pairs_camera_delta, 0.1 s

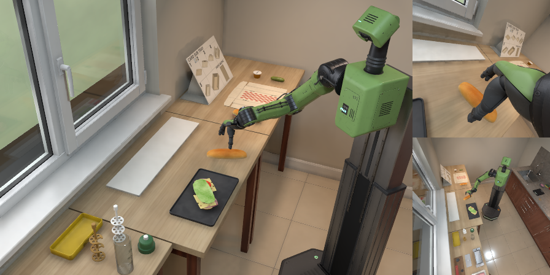R 93 10 2097, -18 81 55, -34 -58 74, 96, tips 15 -9 124, 23 102 125, 6 103 125, -10 40 66. Base. Camera 1281, 2 -84 -55

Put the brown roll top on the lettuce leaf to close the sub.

position x=+8 y=+2 z=+20 rotation rx=+0.0 ry=+8.5 rz=+3.5 thumb thumb_x=+0 thumb_y=+0 thumb_z=+0 middle middle_x=+0 middle_y=+0 middle_z=+0 ring ring_x=+0 ring_y=+0 ring_z=+0 | base forward=+0 left=+0 turn_left=+0.0
